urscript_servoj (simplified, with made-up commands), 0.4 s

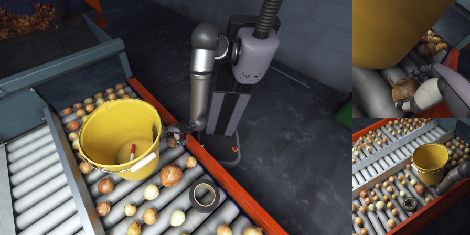R joints 133 17 -4 110 105 50 -4, 424 -354 936, 23 -14 -96, -51 -86 0, 51, tips 13 10 105, 18 71 105, 3 75 106, -11 71 102. Torso joints 827. Camera 802 -263 1620, -60 -10 -79, -13 99 -3
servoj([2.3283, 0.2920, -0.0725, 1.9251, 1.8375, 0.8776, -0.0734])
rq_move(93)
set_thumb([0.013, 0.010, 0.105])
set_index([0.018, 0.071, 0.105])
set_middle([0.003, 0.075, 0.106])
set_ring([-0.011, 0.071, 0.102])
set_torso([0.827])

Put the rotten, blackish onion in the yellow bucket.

servoj([2.4589, 0.3031, -0.0758, 1.9764, 1.8777, 0.9369, -0.1472])
rq_move(139)
set_thumb([0.013, 0.021, 0.104])
set_index([0.018, 0.065, 0.105])
set_middle([0.004, 0.072, 0.105])
set_ring([-0.011, 0.069, 0.103])
